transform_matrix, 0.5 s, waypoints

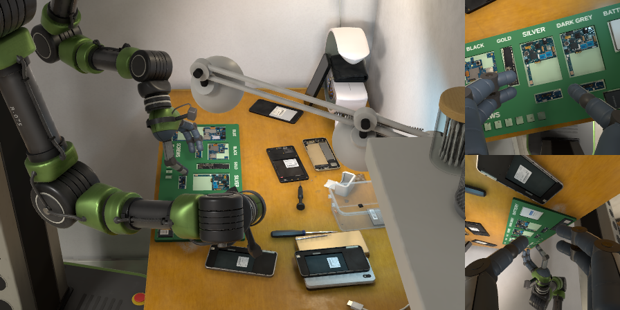R 472 -182 130, -37 55 -75, -74 -66 -11, 36, tips 0 -27 146, 12 26 147, -12 25 147. L 331 84 71, 47 7 -88, -7 -99 -12, 65, tips 0 41 140, 12 -40 141, -12 -40 141. Base. Camera 697 -1216 1054, -16 80 -58, 98 20 0
right matrix: 0.554 -0.745 -0.372 0.472 -0.518 -0.658 0.547 -0.182 -0.652 -0.111 -0.750 0.130; gripper: 0.036; thumb: 0.000 -0.027 0.146; index: 0.012 0.026 0.147; middle: -0.012 0.025 0.147
left matrix: 0.881 -0.075 0.466 0.331 -0.119 -0.991 0.068 0.084 0.457 -0.115 -0.882 0.071; gripper: 0.065; thumb: 0.000 0.041 0.140; index: 0.012 -0.040 0.141; middle: -0.012 -0.040 0.141
base: 0.000 0.000 0.000

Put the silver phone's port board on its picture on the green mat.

right matrix: 0.554 -0.745 -0.372 0.472 -0.517 -0.658 0.547 -0.182 -0.652 -0.111 -0.750 0.132; gripper: 0.080; thumb: 0.000 -0.049 0.146; index: 0.012 0.048 0.147; middle: -0.012 0.048 0.147
left matrix: 0.837 -0.198 0.510 0.355 -0.305 -0.943 0.133 0.095 0.454 -0.267 -0.850 0.133; gripper: 0.100; thumb: 0.000 0.058 0.145; index: 0.012 -0.058 0.147; middle: -0.012 -0.058 0.147
base: 0.001 0.000 0.000
